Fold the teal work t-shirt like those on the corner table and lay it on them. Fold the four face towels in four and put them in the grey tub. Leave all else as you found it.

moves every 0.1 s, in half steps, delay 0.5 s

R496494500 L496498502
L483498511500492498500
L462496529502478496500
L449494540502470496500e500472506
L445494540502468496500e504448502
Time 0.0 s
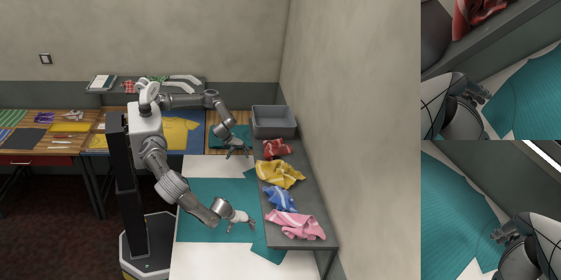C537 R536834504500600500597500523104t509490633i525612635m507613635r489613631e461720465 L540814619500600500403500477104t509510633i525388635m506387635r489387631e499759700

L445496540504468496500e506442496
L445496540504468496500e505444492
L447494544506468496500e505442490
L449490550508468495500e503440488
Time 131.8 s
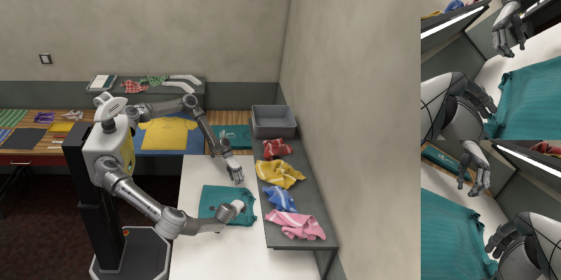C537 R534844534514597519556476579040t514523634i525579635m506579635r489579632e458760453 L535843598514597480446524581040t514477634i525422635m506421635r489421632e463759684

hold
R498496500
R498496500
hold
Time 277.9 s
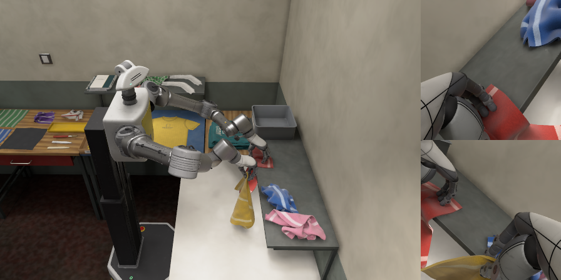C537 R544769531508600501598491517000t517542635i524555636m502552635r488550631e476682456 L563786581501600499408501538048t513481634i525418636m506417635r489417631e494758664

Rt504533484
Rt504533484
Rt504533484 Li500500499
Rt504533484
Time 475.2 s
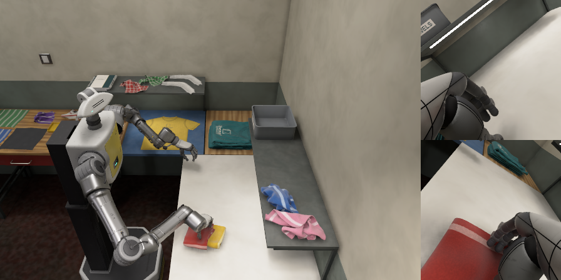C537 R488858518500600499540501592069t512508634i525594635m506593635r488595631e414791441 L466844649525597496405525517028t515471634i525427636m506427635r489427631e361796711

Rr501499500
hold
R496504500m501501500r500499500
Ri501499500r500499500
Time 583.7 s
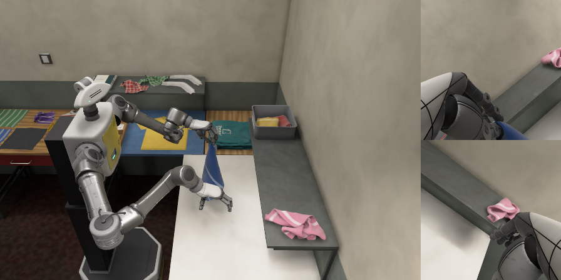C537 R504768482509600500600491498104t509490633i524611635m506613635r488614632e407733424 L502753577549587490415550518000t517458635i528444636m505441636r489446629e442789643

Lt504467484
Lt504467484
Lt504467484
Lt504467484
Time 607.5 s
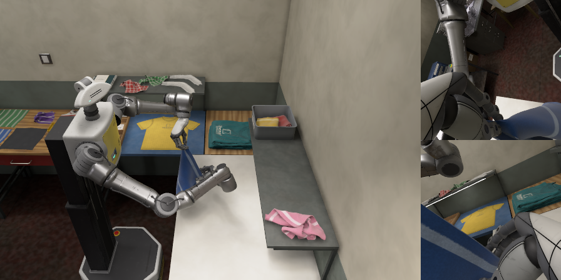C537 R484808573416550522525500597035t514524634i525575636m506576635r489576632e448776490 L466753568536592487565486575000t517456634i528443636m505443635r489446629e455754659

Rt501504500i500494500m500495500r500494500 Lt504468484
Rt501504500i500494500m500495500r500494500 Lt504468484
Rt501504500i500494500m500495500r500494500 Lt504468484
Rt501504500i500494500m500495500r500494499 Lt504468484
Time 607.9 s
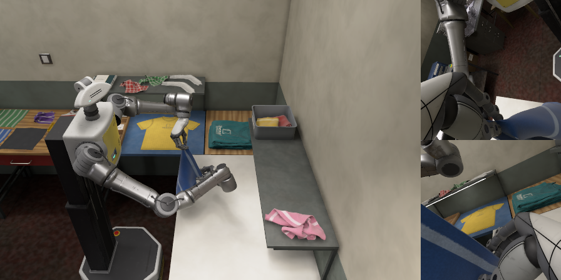C537 R484808573416550522525500597023t515529634i525569636m506569635r489568632e448776490 L466753568536592487564486575000t517456634i528443636m505443635r489446629e455754659

Rt501504500i500494499m500495499r500494499 Lt504468484
Rt501504500i500493499m500494500r500495500 Lt504468484
Rt501505500m500495500 Lt504468484
Rt501505500m500495500 Lt504468484
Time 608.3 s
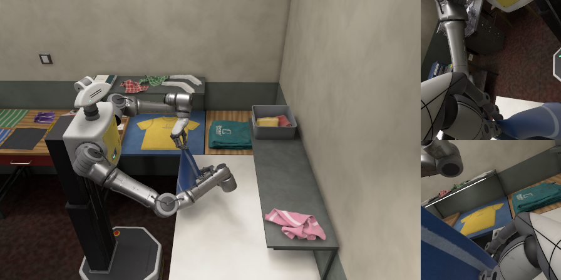C537 R484808573416550522525500597012t516534634i525562636m506563636r489560632e448776490 L466753568536592487564486575000t517456634i528443636m505443635r489446629e455754659

Rt501507500 Lt504468484
Rt501511497i498494498m500496498 Lt504468484
Rt503524491i496487495m499491496 Lt504468484
Rt505535484i494480491m499487493 Lt504468484
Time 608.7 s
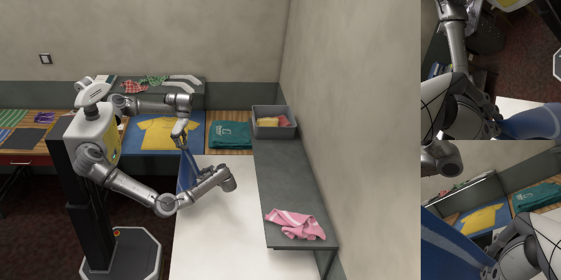C537 R484808573416550522525500597001t516538634i525555636m506556635r489553631e448776490 L466753568536592487564486575000t517456634i528443636m505443635r489446629e455754659

Rt505537483i494480490m499487493 Lt504468484
Rt505536483 Lt504468484
R496496500t505536483 Lt504468484
R498494502t504535483 Lt504468484
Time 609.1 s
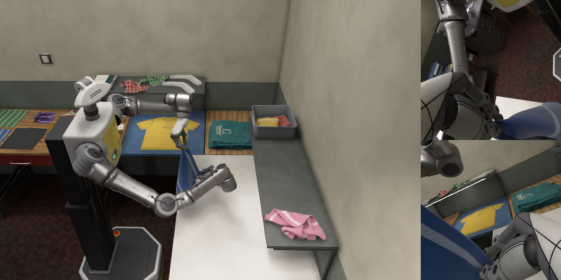C537 R484808573416550522525500597000t516539636i526554636m507555637r489551632e448776490 L466753568536592487564486575000t517456634i528443636m505443635r489446629e455754659

R498492502t504535483 Lt504468484
Rt504535483 Lt504468484
Rt504535483 Lt504468484
Rt504535483 Lt504468484
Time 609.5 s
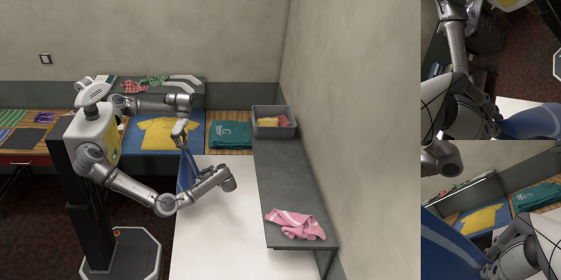C537 R484808573416550522525500597000t517540635i525553635m504553636r489551632e448776490 L466753568536592487565486575000t517456634i528443636m505443635r489446629e455754659

Rt504535483 Lt504468484
R498496500t504535483 Lt504468484
Rt504535483 Lt504468484
Rt504535483 Lt504468484
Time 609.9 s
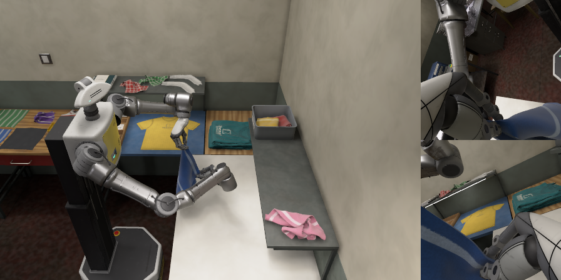C537 R484808573416550522525500597000t517541635i526554636m504552636r489551632e448776490 L466753568536592487564486575000t517456634i528443636m505443635r489446629e455754659

Rt504535483 Lt504468484
Rt504535483 Lt504468484
Rt504535483 Lt504468484
Rt504535483 Lt504468484
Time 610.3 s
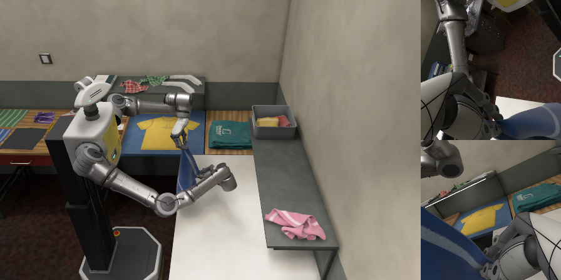C537 R484807573416550522525500597000t517541635i526554636m504552636r489551632e448776490 L466753568536592487564486575000t517456634i528443636m505443635r489446629e455754659

Rt504535483 Lt504468484
Rt504535483 Lt504468484
Rt504535483 Lt504468484
Rt504535483 Lt504468484
Rt504535483 Lt504468484
Rt504535483 Lt504468484
Rt504535483 Lt504468484
Rt504535483 Lt504468484
Rt504535483 Lt504468484
Rt504535483 Lt504468484
R500496496t504535483 L498498502498498500500t504468484
R503494492498504496500t504535483 L500496506496496502500t504468484
R507490489496506494500t504535483 L503494510496494502500t504468484
R509488487494506494500t504535484 L503494510496494502500t504468484
R511486485491508493500t504535484 L505494512494492504500t504468484
R511486485491508493500t504535483 L505494512492490505500t504468484
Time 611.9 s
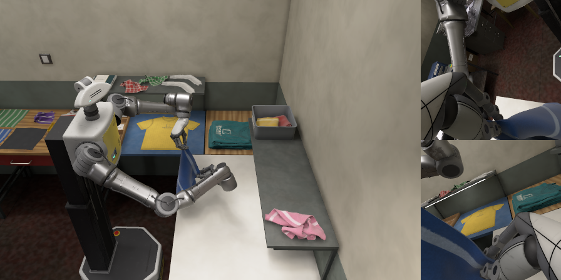C537 R484807573416550522525500597000t517541635i526554636m504552636r489551632e448776490 L466753568536592486564486575000t517456634i528443636m505443635r489446629e455754659

R513484483491510493500t504535483 L507494514492490505500t504468484
R513484481491510491500t504535483 L507494516492490507500t504468484
R515482481491510491500t504535483 L509494517490490507500t504468484
R515480481491510491500t504535484 L509496517490488507500t504468484
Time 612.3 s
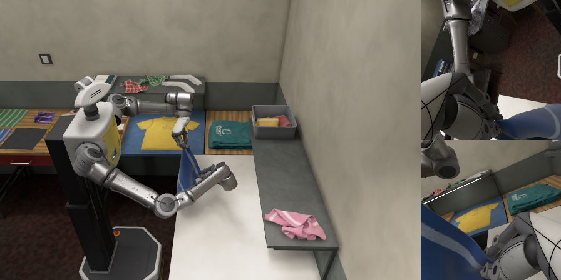C537 R486806571419554523529503596000t517541635i526554636m504552636r489551632e448774487 L467753570535593485561490578000t517456634i528443636m505443635r489446629e454755661

R517478479489512489500t504535484 L511496517490486507500t504468484
R517478479489512489500t504535484 L511496517490486507500t504468484
R517476479489512489500t504535483 L511498517490486507500t504468484
R517476479487512489500t504535483 L513500517490486507500t504468484
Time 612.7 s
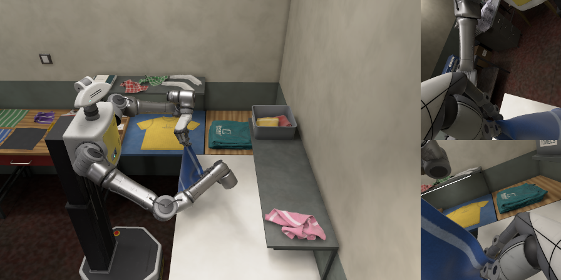C537 R490803567425561525536507593000t517541635i526554636m504552636r489551632e448771481 L469752573531593482555498583000t517456634i528443636m505443635r489446629e452757665

R519476479487514487500t504535483e502468478 L513500519488486507500t504468484e483528511
R519476479487514487500t504535483 L513502519488484507500t504469484
R517474479487514487500t504535483 L515504517488484507500t504469484
R517474479487514487500t504535484 L515506517489484509500t504469485
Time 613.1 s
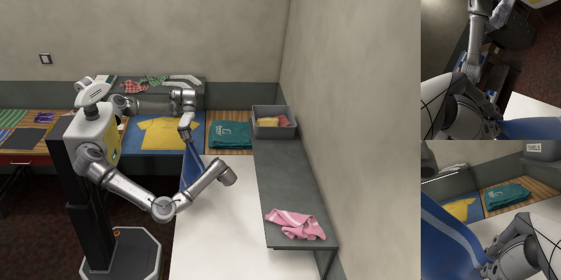C537 R494799562432568526545511589000t517541635i526554636m504552636r489551632e447767476 L472751577528593478546507588000t517456634i528443636m505443635r489446629e449760669

R517476479487514487500t504535484 L517506519489484509500t504469485
R517476481487514487500t504535483 L517508519488484507500t504469485
R517476481487514487500t504534483 L517510517488484507500t504469485
R517476481487514487500t504534483 L517512517486484507500t504469485
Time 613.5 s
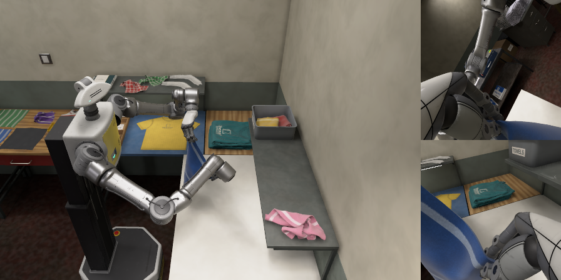C537 R499795558441577525555515582000t517541635i526554636m504552636r489551632e447761470 L476752580526593473535517592000t517456634i528443636m505443635r489446629e445765673

R515476481487514487500t504534484 L517514515487484509500t504469485
R515476483487514487500t504534484 L517514515489484509500t504469485
R515478483487514487500t504534484 L519516515488484507500t504469485
R513480485487514487500t504534484 L519516513488484507500t504469485
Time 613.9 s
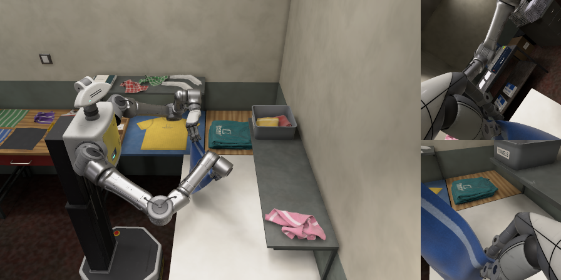C537 R504790553451584523565518574000t517541635i526554636m504553636r489551632e446755465 L480754584523592468523527594000t517456634i528443636m505443635r489446629e441770676

R513480485487514487500t504534484 L517518513488484507500t504469485
R513480487487512487500t504534484 L517518513488486507500t504469485
R511480487487512487500t504534484 L519520511490486507500t504469485
R511480489489512489500t504534484 L519520511490486507500t504469485
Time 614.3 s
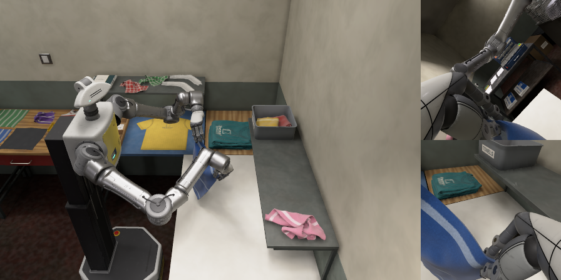C537 R508785549462590519574518565000t517541635i526554636m504553636r489551632e446750462 L484757587521590462510537593000t518456634i528443636m505443635r489446629e436776678

R511482489489512489500t504534484 L517520509490486507500t504469485
R509484489489512489500t504534484 L515520507490486507500t504469485
R507484489489512489500t504534484 L515518507490486507500t504469485
R507484491489510491500t504534484 L515518507490488507500t504469485
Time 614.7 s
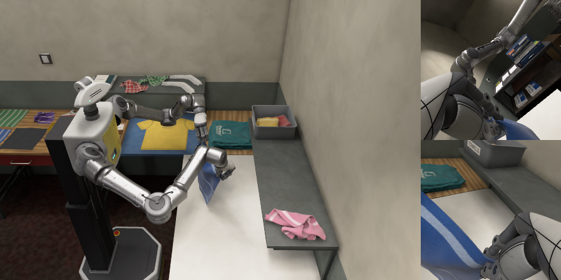C537 R512782546472595513582516555000t517541635i526554636m504553636r489551632e446746460 L489761590520588457497545589000t518456634i528443636m505442635r489446629e431782679

R506484494491510491500t504534484 L514518505492488505500t504469485
R506486496491510491500t504534484 L514518505492488505500t504469485
R506488494491508493500t504534484 L512514503492490505500t504469485
R504488496492506495500t504534484 L512512503494492504500t504469485
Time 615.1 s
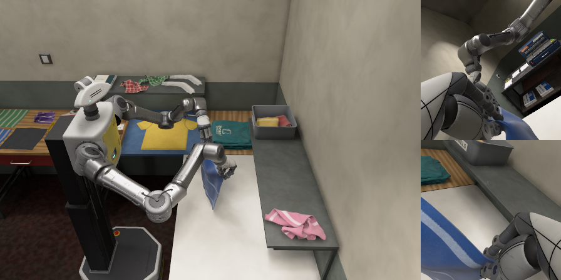C537 R515778543481598507588514546000t517541635i526554636m504553636r489551632e446743460 L493766591520586453485550585000t518455634i528443636m505442635r489446629e427787678

R504488498494506494500t504534484 L510512503494492502500t504469485
R504490498494506494500t504534484 L508512503494492502500t504469485
R500494498496504496500t504534484 L504506502t504469485
R498496498t504534484 Lt504469485
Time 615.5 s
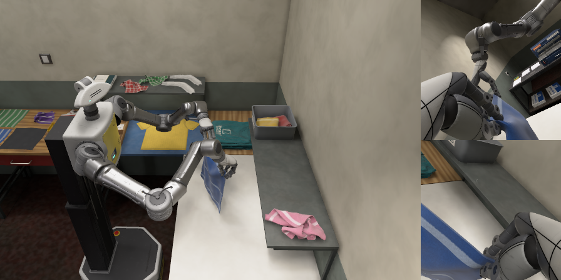C537 R517776541488599502592511538000t517541635i526554636m504553636r489551632e447741460 L497770592520584449476555580000t518455634i528443636m505442635r489446629e423792677

Rt504534484 Lt504469485m501511495
Rt504534484 L496498498t504469485i492521491
Rt504534484 Lt504469485
Rt504534484 Lt504469484
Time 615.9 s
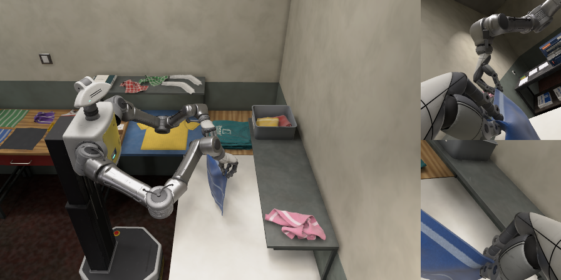C537 R519774541491600497594509534000t517541635i526554636m504553636r489551632e448739461 L500773593521582447470557576000t518455634i528442636m505442635r489446629e421795676

Rt504534484 L498498500t504469484
Rt504534484 Lt504468484
Rt504534484 Lt504468484
Rt504534484 Lt504468484
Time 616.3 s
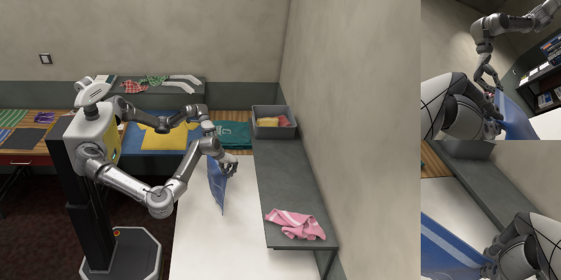C537 R519774540492600497594509534000t517541635i526554636m504553636r489551632e448739462 L500773593521582447470557576000t518455634i528442637m507442636r489446629e421795676

Rt504534484 Lt504468484
Rt504534484 Lt504468484
Rt504534484 Lt504468484
Rt504534484 Lt504468484
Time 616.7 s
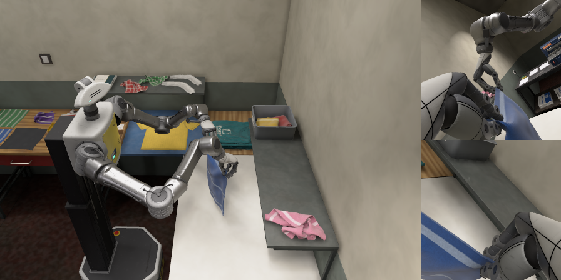C537 R519774540492600497594509534000t517541635i526554636m504553636r489551632e448739462 L500773593521582447470557576000t518455634i528442637m507442636r489446629e421795676

Rt504534484 Lt504468484
Rt504534484 Lt504468484
Rt504534484 Lt504468484
Rt504534484 Lt504468484
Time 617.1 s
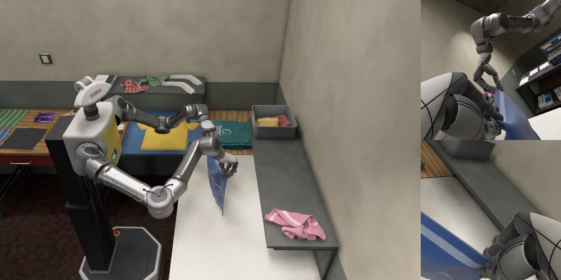C537 R519774540492600497594509534000t517541635i526554636m504553636r489551632e448739462 L500773593521582447470557576000t518455634i528442637m507442636r489446629e421795676

Rt504534484 Lt504468484
Rt504534484 Lt504468484
Rt504534484 Lt504468484
Rt504534484 Lt504468484
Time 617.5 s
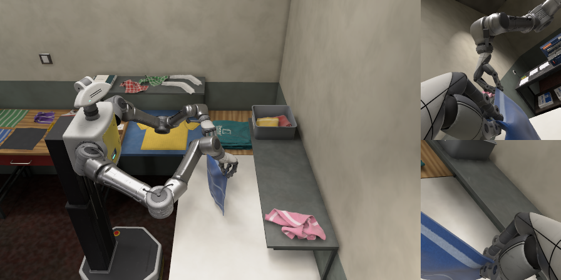C537 R519774540492600497594509534000t517541635i526554636m504553636r489551632e448739462 L500773593521582447470557576000t518455634i528442637m507442636r489446629e421795676

Rt504534484 Lt504468484
Rt504534484 Lt504468484
Rt504534484 Lt504468484
Rt504534484 Lt504468484
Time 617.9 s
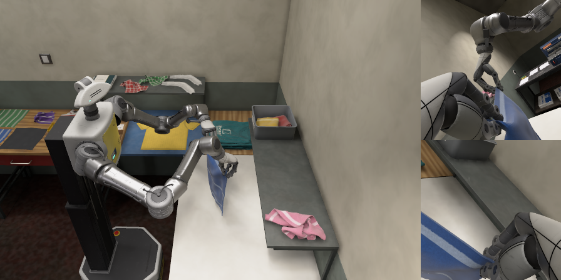C537 R519774540492600497594509534000t517541635i526554636m504553636r489551632e448739462 L500773593521582447470557576000t518455634i528442637m507442636r489446629e421795676

Rt504534484 Lt504468484
Rt504534484 Lt504468484
Rt504534484 Lt504468484
Rt504534484 Lt504468484
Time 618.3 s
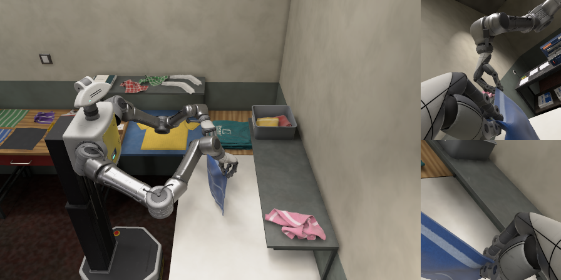C537 R519774540492600497594509534000t517541635i526554636m504553636r489551632e448739462 L500773593521582447470557576000t518455634i528442637m507442636r489446629e421795676

Rt504534484 Lt504468484
Rt504534484 Lt504468484
R500510500t504534484 L500510500t504468484
R506528502t504534484 L506528502t504468484
R510542503t504534484 L510542505t504468484e491518487
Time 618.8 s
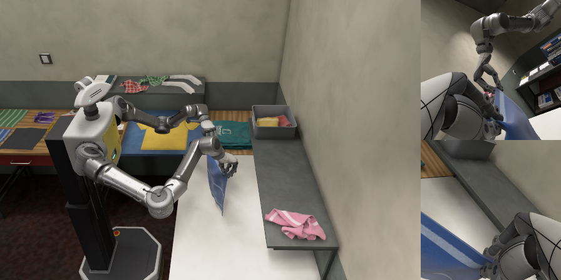C537 R519774540492600497594509534000t517541635i526554636m504553636r489551632e448739462 L500773593521582447470557576000t518455634i528442637m507442636r489446629e421795676

R512544505t504534484 L510546505t504468484i492522490
R508540505t504534484e503522512 L508542503t504468484
R504536502t504534484e500516506 L504536504t504468484
R500534500t504534484 L500532502t504468484
R500532500t504534484 L500532500t504468484
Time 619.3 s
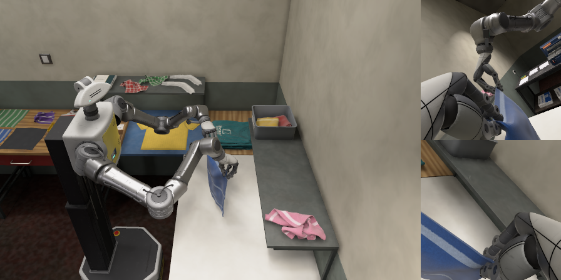C537 R519777541492600497594509534000t517541635i526554636m504553636r489551632e448741462 L500776593521582447470557576000t518455634i528442637m507442636r489446629e420796675

R496530498t504534484 L498530498t504468484
R490528497t504534484 L490528497t504468484
R484526495t504534484 L484524495t504468484
R481522493t504534484 L481522493t504468484
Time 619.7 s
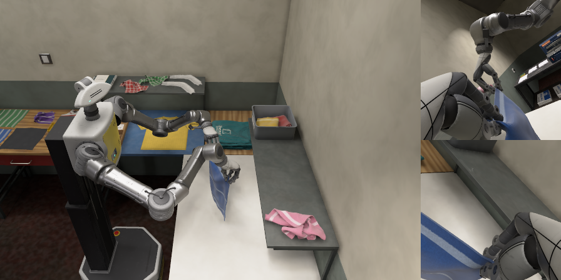C537 R522786542491600497594509534000t517541635i526554636m504553636r489551632e448745464 L503785594521582446470558576000t518455634i528442637m507442636r489446629e417800673

R475524492500500498500t504534484 L475524492t504468484
R469526488t504534484 L469526490t504468484
R465526486502500498500t504534484 L465526486t504468484
R463526487502500498500t504534484 L463526487t504468484
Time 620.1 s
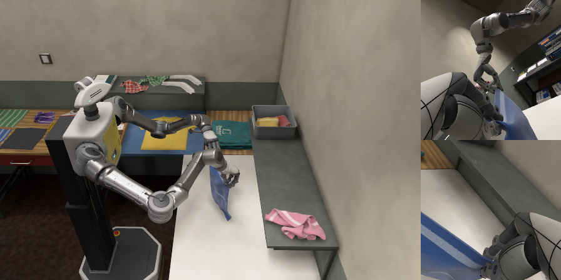C537 R522793541491600497594509534000t517541635i526554636m504553636r489551632e447749463 L503792594521582447470557576000t518455634i528442637m507442636r489446629e414802673

R463526487502500496500t504534484 L463526487t504468484
R463526487t504534484 L465526486t504468484
R463528487t504534484 L465528486t504468484
R461530487500500500500t504534484 L461530487t504468484
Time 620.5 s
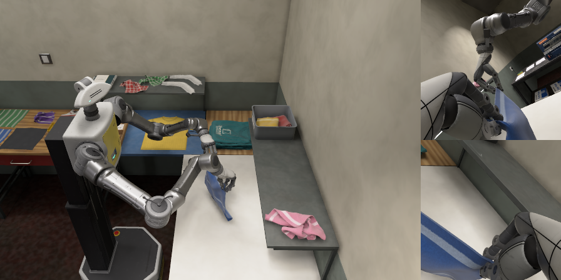C537 R517799540493600497594508534000t517541635i526554636m504553636r489551632e444753460 L498798592521582447470557576000t518455634i528442637m507442636r489446629e409806672

R461530487t504534484 L461530487t504468484
R461530487t504534484e477514482 L459530487t504468484e463520487
R461532487t504534484e476512480 L459530487t504468484
R461530485t504534484 L461530487t504468484
